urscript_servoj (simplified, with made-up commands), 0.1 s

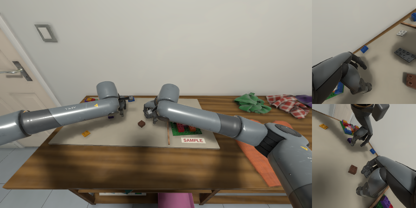R joints 65 42 -61 113 53 -69 44, 555 51 87, 0 0 -100, 78 63 0, 26, tips 17 17 124, 26 76 126, 6 44 75, -13 40 66. L joints 61 74 -65 118 50 -71 76, 612 223 83, 0 0 -100, -98 -20 0, 27, tips 17 -16 124, 26 -76 125, 6 -44 75, -13 -40 67. Torso joints 538. Base. Head 3 38. Camera 137 4 506, 79 4 -61, 5 -100 0
right: servoj([1.1258, 0.7309, -1.0709, 1.9711, 0.9168, -1.2105, 0.7663])
right: rq_move(185)
right: set_thumb([0.017, 0.017, 0.124])
right: set_index([0.026, 0.076, 0.126])
right: set_middle([0.006, 0.044, 0.075])
right: set_ring([-0.013, 0.040, 0.066])
left: servoj([1.0697, 1.2998, -1.1408, 2.0596, 0.8692, -1.2398, 1.3338])
left: rq_move(183)
left: set_thumb([0.017, -0.016, 0.124])
left: set_index([0.026, -0.076, 0.125])
left: set_middle([0.006, -0.044, 0.075])
left: set_ring([-0.013, -0.040, 0.067])
set_torso([0.538])
set_base([0.000, 0.000, 0.0000])
set_head([0.0496, 0.6560])

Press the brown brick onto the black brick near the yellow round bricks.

right: servoj([1.1708, 0.6047, -1.1065, 1.8442, 0.8806, -1.1994, 0.7797])
right: rq_move(184)
right: set_index([0.026, 0.076, 0.125])
right: set_ring([-0.013, 0.041, 0.066])
left: servoj([1.0453, 1.3345, -1.1234, 2.0172, 0.8702, -1.2779, 1.4029])
left: rq_move(184)
left: set_index([0.027, -0.076, 0.125])
left: set_ring([-0.013, -0.041, 0.067])
set_base([0.000, 0.000, -0.0001])
